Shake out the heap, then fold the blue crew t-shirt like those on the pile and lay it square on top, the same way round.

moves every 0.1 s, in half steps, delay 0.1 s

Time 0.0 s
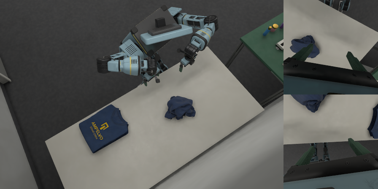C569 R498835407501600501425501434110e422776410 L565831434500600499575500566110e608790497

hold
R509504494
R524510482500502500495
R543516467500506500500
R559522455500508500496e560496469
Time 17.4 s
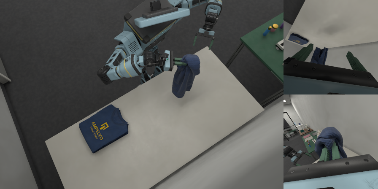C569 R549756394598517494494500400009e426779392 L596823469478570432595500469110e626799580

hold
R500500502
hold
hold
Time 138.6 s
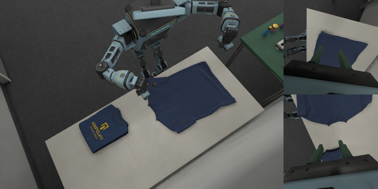C569 R484831376501600500551500414051e416795411 L633830465500600500552500414048e639798539

hold
hold
hold
R504512516500502500500 L497512505
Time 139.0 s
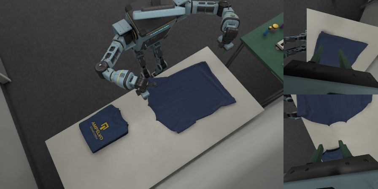C569 R484831376501600500551500414051e416795411 L633831465500600500552500414048e639798539

R506526532500504500500 L492526508500502500503
R508540551500506500500 L489542513
R511550563500508500500 L485552516500502500500
R513556571502510500500 L484556518500504500500
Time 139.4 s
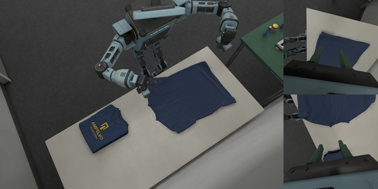C569 R486838384501600499548499412051e413798412 L631837467500600500551500414051e640802542

R515554570502510500500 L484556518
R513556569500510500500 L483558516500504500500
R513556569500510502500 L483558516
R513554569502508501500 L484556518500502500500
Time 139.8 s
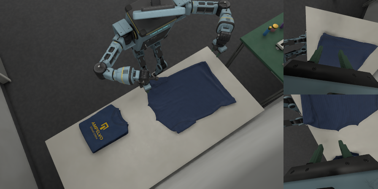C569 R489850399500600499541499409051e411802412 L628850471500600500548500412051e640807546

R515556570502508500503e505512497 L484556518500504500503
R515556570502510500500 L483556516
R513554569502510500500 L485556516500502500500
R513556569502510500500 L486558518500504500500
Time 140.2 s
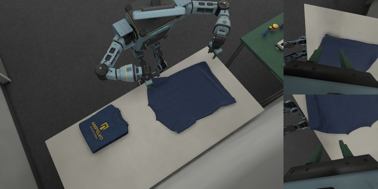C569 R492863415500600500535500406054e414806411 L624862474500600500547500411054e640811550

R513556569500508500500 L484556518
R513556571500508500500 L484556518500502502500e499512513
R513554569502510500500 L483554516500504502500e498510511
R511550561502508500500 L485550514
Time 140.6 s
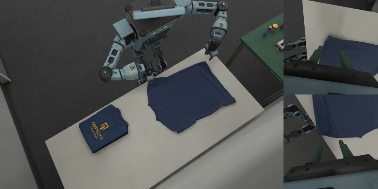C569 R494875430500600500528500404054e420813409 L621875478500600500544500410054e640814553

R510542551500506502500 L487544513
R508532541500506500500 L490534511500502500500
R505522528500504500500 L496520507
R501512514 L497510505
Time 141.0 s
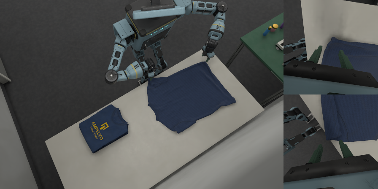C569 R496883441500600500523500403054e427818408 L618884481500600500543500410054e640817554

R501504504
hold
hold
R502512501502502500500 L500512500
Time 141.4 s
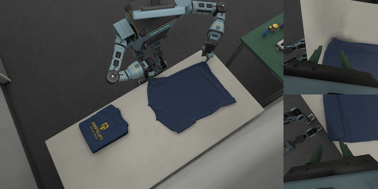C569 R497884442500600500523500403054e427819407 L618885481500600500543500410054e640817554

R503528503502504500500 L498528500
R505544505500504500500 L495544503
R507552504500506500500e515524501 L493554504
R508550506500506500500 L493554504
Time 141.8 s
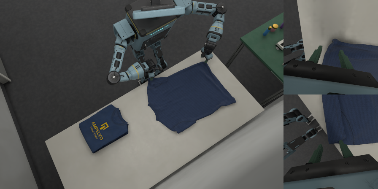C569 R498893443500600501519501402054e429824408 L617893482500600500543500410054e639821553

R505544505500506500500 L495546503
R503534505 L497534503
R503524503500502498500 L497524503
L500512500
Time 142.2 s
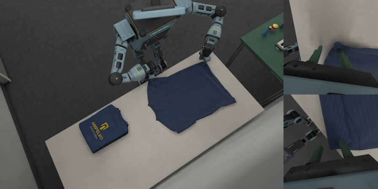C569 R499901444500600500516500401054e431828409 L616901482500600500543500409054e638824553

R500504500
hold
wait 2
R500502500 L500502500
R500504500 L500506500
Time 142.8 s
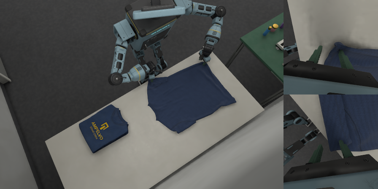C569 R499902444501600500516500401054e431828409 L616902482500600500543500410054e638824553

R500506500 L500508500
R500508500 L500506500
R500508500 L500506500
R500508500 L500506500e501496496
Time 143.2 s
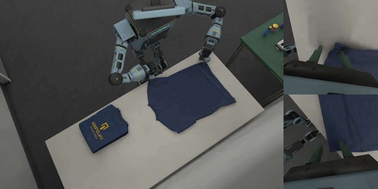C569 R499903444501600500516500401054e431829409 L616904482500600500543500410054e638825552

R500506500 L500506500
R500506500 L500506500
R500506500 L498508500
R500498500 L500500500
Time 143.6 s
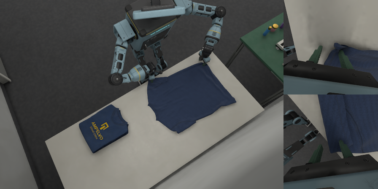C569 R499904444501600500516500401054e431830409 L616904482500600500543500410054e638824552

hold
hold
L498502500500500500500
hold
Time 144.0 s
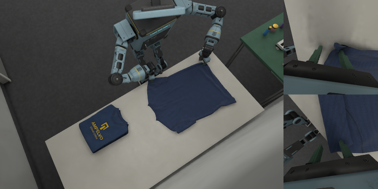C569 R499904444501600500516500401054e431830409 L616904482500600500543500410054e638824552

L500500500
hold
R500502500 L500502500
R500504500 L500504500
R500506500
R500506500 L500504500
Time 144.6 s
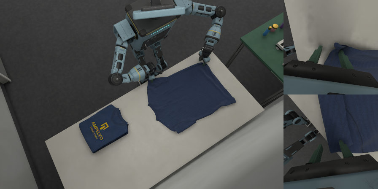C569 R499904444501600500516500401054e431830409 L616904482500600500543500410054e638824552

R500506500
hold
R500504500 L500506500
hold
hold
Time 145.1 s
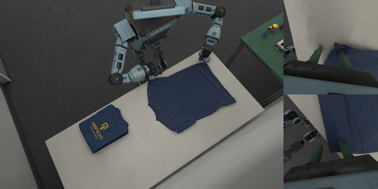C569 R499905444501600500516500401054e431830409 L616904482500600499543499410054e638825552

R500504500502502501492 L500504500500500500492
hold
hold
L499504502
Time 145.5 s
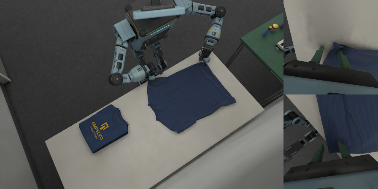C569 R499905443500600500516500401046e431830409 L616904482501600499543499410046e638825552

R500506502500500500491 L499504502502500501491
R500504502
R499504504502500501491 L500504502502500501491
R499504502
